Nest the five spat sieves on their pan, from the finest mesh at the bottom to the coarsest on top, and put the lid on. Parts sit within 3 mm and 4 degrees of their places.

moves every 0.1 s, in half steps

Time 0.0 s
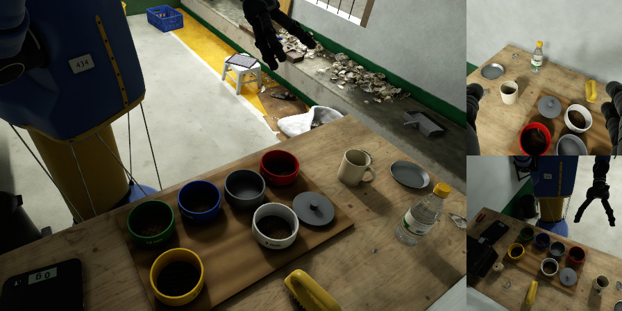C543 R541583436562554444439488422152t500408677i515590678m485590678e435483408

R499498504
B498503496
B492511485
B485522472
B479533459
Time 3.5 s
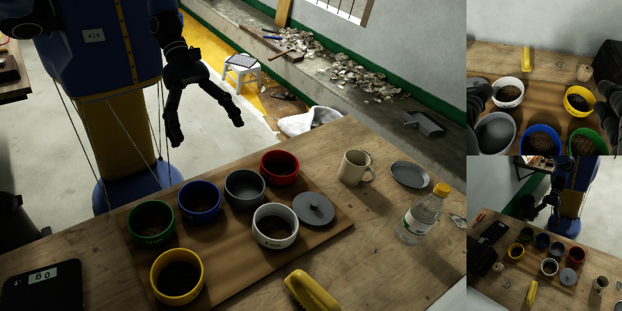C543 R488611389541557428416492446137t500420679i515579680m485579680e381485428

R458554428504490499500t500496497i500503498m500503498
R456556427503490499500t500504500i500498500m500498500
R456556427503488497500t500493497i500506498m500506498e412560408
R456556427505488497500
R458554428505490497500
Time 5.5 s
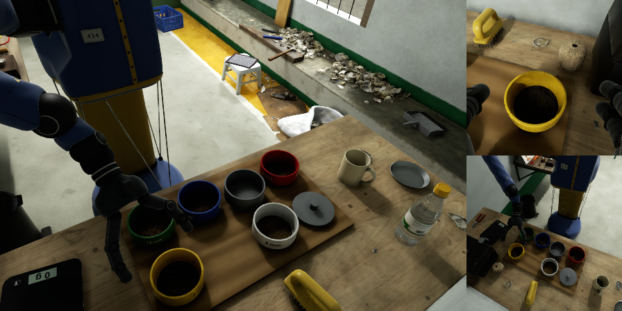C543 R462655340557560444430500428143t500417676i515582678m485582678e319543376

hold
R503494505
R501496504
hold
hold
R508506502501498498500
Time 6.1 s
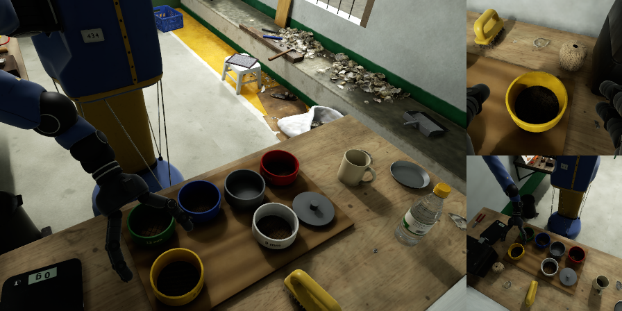C543 R463654340557560444430500428143t500417676i515582678m485582678e319542377

R515518500e500536487
R520532498e500562479
R521544494e502578475
R523552488e505582477
R521556486
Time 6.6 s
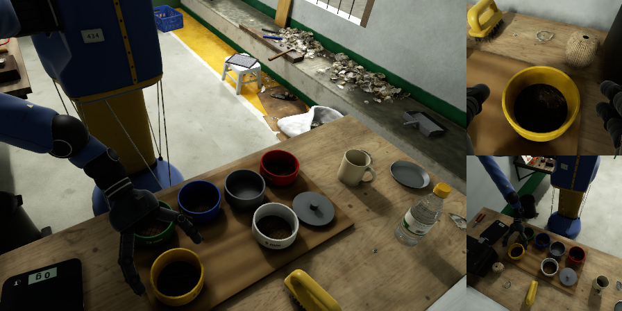C543 R468666338558561445431500428143t500417676i515582678m485582678e321557372

R518550489
R515542492t500507500i500496500m500496500
R510528495t500514500i500489500m500489500
R505518497i500489500m500489500
R504508499i500489500m500489500
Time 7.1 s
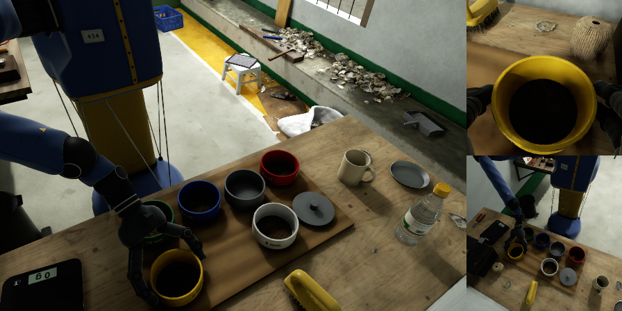C543 R471676335558560445431500428120t500429676i515572678m485572678e326565370

Rt500495501i500501500m500501500
Rt500499502i500498501m500498501
Rt500507502i500494501m500494501
Rt500516501i500487501m500487501
Rm500488501
Rt500514500i500489500m500487500
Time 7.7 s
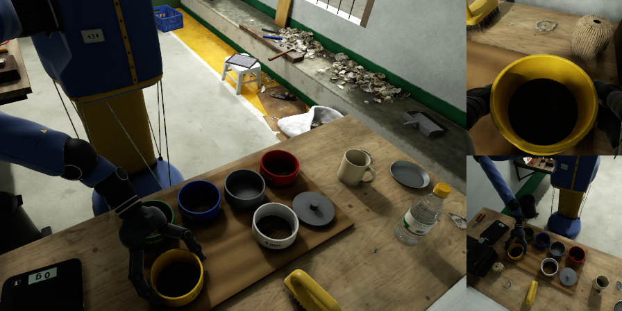C543 R472676335558560445431500428115t500430678i515567679m485568679e326566369

Ri500489500
R501492504t500515500i500489500
R503480509
R509466518
R522456536500496500500
R536450558500492500500
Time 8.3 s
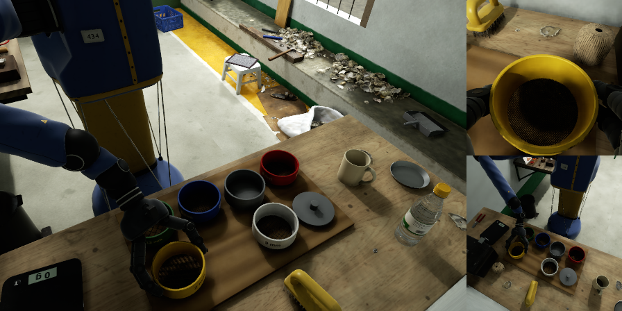C543 R474671339559560446432501427115t500431677i515567678m485568678e327563370

R544450573498488499500e530468505
R548456581499486502500
R552462586499484502500
R553470589500482500500
R553476591500482500500
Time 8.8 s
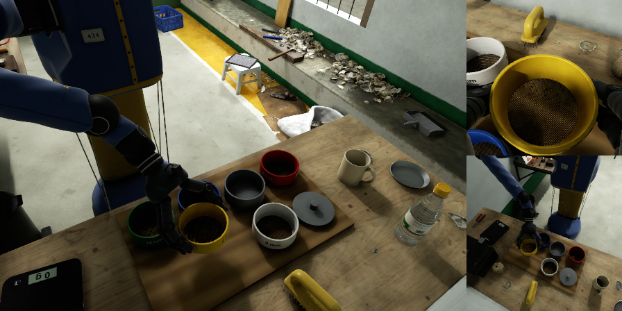C543 R488660361566560454442500418115t500431677i515567678m485568678e337555371

R551484590500482500500e545490504
R554490593500482500500e549490505
R554492593500482500500e551500504
R552496592500482500500e551504504
R550502592500484500500e553506505
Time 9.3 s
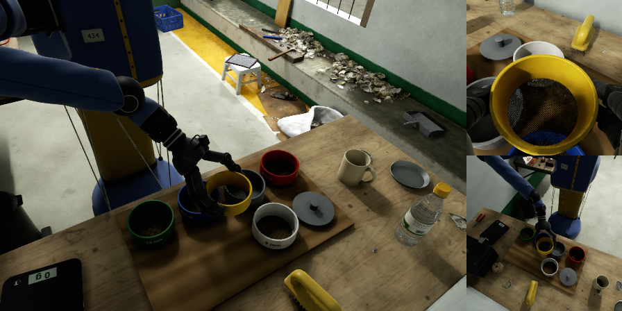C543 R503658386572560465457499410115t500431677i515567678m485568678e352552373

R546506584502486501500e553512505
R542508572502488501500e545512504
R531510554501490498500e535514503
R519512538e521518499
R507506517500496500500e507514498
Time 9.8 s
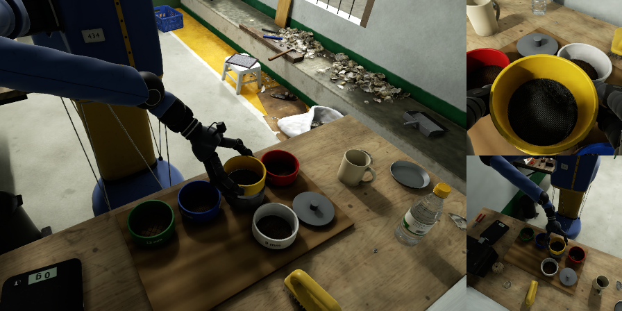C543 R513661403575560472465500406115t500430677i515567678m485568678e365554375

R502500507
hold
hold
R506502502502500501500
R508506501
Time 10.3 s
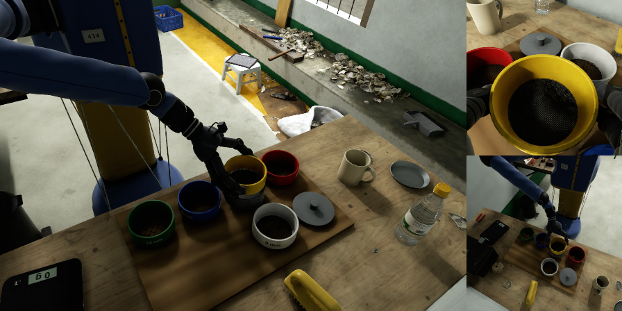C543 R513662403575560474467501406115t500430677i515567678m485568678e365555375

R506508500503500499500
R501506503
R499508502
R499510502
R501510503
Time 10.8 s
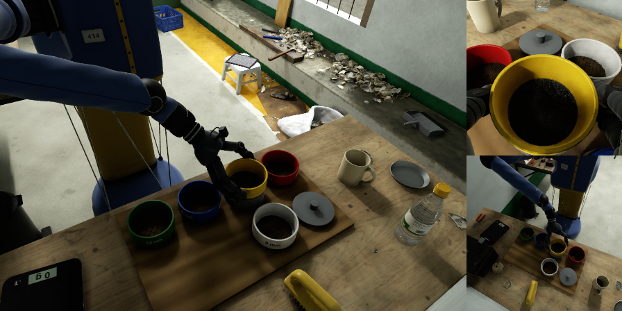C543 R514665403576560474467502406115t500430677i515567678m485568678e365558374

R501506503t500511501i500492501m500491501
R501504504t500504500i500497500m500497500
R501502504t500499500i500501500m500501500
Rt500498500i500502500m500502500
Rt500497500i500503500m500503500
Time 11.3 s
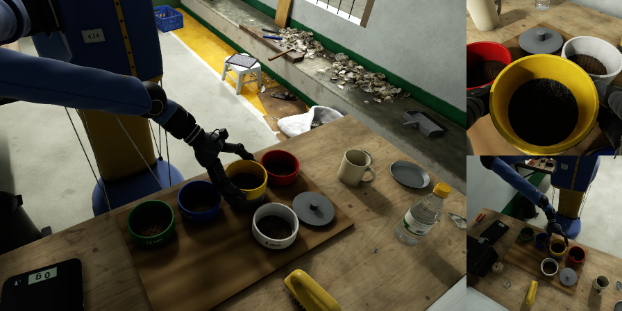C543 R514666403576560474467502406118t500429677i515569678m485570678e366559374

Rt500496500i500504500m500504500
Rt500489500i500512500m500512500
hold
Rt500493500i500508500m500507500
hold
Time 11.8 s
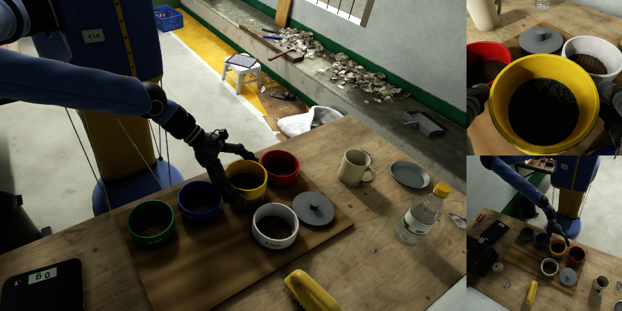C543 R514667403576560474467502406142t500417677i515581678m485582678e366559374

hold
R504482501
R506464500
R508446501
R510438501e498458512
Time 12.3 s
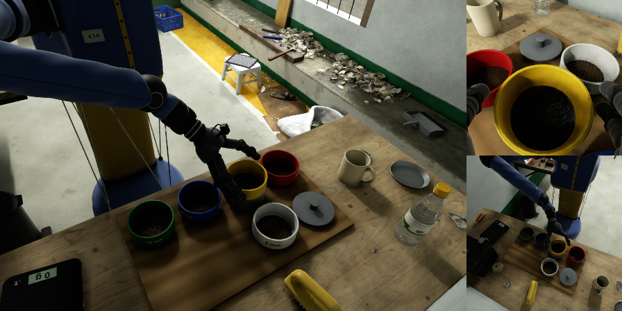C543 R515660403576560475467502406143t500416677i515582678m485582678e365555375

R511448504499500502500
R515462507499496502500
R516478509499490504500
R517488512498484506500
R522492518498476506500
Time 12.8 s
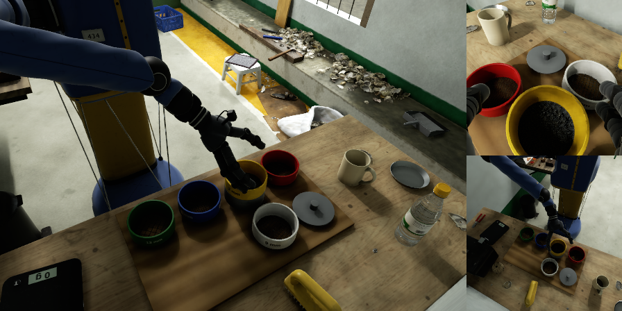C543 R519651404576562479473501404143t500417677i515582678m485582678e366548377

R525494521498470508500
R525498521497468510500
R526502523499466510500
R525504521499466508500
R525504521499466508500e520500504
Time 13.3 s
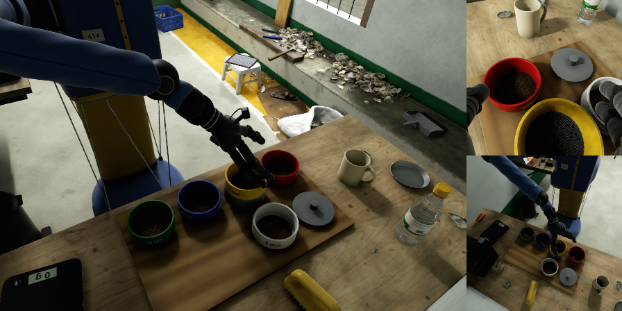C543 R526652410573568501504498400143t500417677i515582678m485582678e368548377

R524506523497466510500
R524506523497466510500
R524510523499466510500
R527510521499466510500
R527514521499468510500
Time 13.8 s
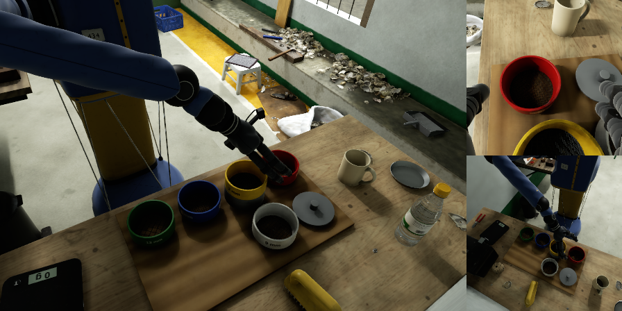C543 R532655416563574522536498407143t500417677i515582678m485582678e378547381

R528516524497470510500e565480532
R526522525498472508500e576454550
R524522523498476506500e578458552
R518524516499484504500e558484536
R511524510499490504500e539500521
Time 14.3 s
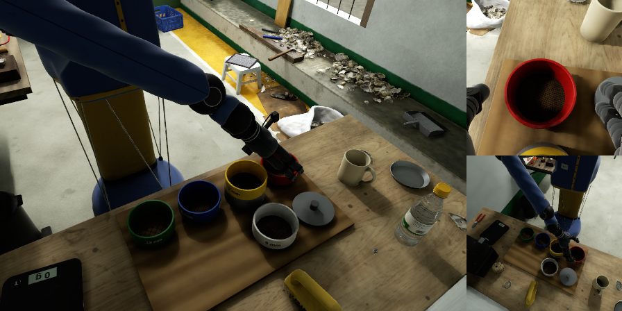C543 R539661421551579535557499418143t500417677i515582678m485582678e396538392

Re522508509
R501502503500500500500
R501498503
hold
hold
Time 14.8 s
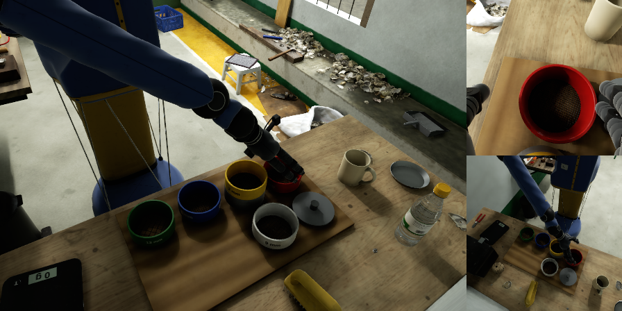C543 R539663422550579536559500419143t500417677i515582678m485582678e399538393

hold
R501494498499502502500
R502488494499506504500
R504488495496514505500
R504490495495520509500
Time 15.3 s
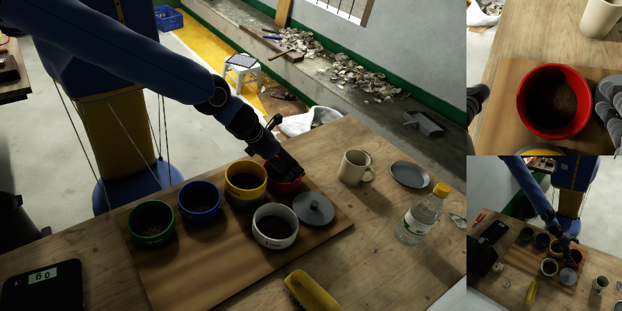C543 R540662420550580532554500416143t500417677i515582678m485582678e399536394

R504492495494524513500
R504492495493528515500
R503496497493528515500
R505498497493528515500
R505500497494524513500
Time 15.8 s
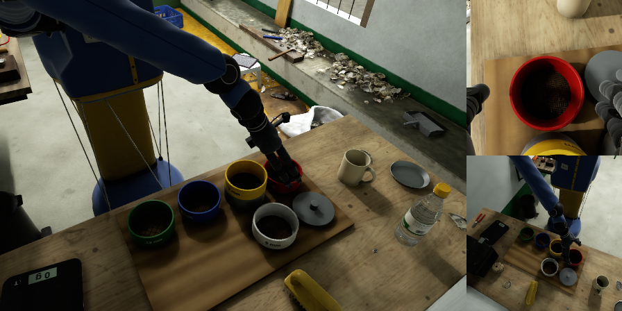C543 R541661418545588516531502405143t500417677i515582678m485582678e404530401

R504504499493518510500
R504514499496512507500
R508524502497508503500
R510540503
R513550504t500505500i500496500m500496500
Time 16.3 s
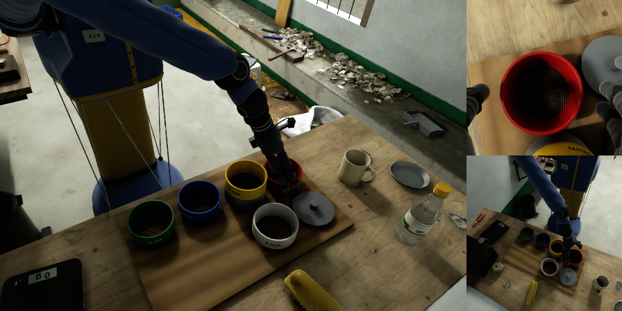C543 R542667417541591509521500402143t500417677i515582678m485582678e411532404

R511544506t500513500i500488500m500488500
R508532507m500488500
R505514504500500500500t500508500i500489500m500488500
R499504502t500492500i500496500m500495500
Rt500492500i500501500m500499500
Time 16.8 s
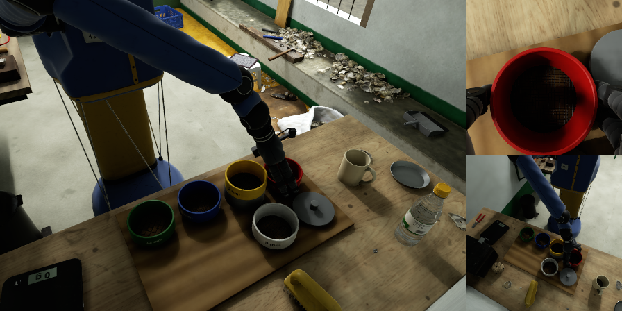C543 R544675417541591509521500402119t500427677i515568678m485568678e414537404

Rt500500501i500497501m500496501
R501498503t500514502i500490501m500489501
Rt500519502i500485501m500485501
Ri500488500
Rt500515500i500488500m500485500
hold
